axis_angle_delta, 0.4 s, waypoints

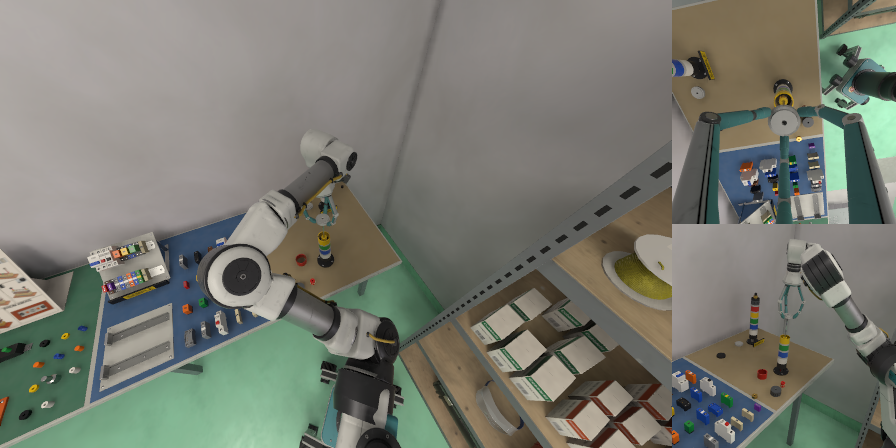R 314 -544 314, 1 2 -100, -3 100 2, 44, tips 0 -28 198, 25 15 199, -25 15 199. Base. Head -74 53. Camera 130 -78 948, 17 -58 -80, -96 -28 0

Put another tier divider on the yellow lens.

position: -0.1 0.0 -7.9; gripper: 3.0; thumb: 0.0 0.9 -0.2; index: -1.3 -0.8 -0.4; middle: 1.3 -0.8 -0.4
base: 0.0 0.0 0.0
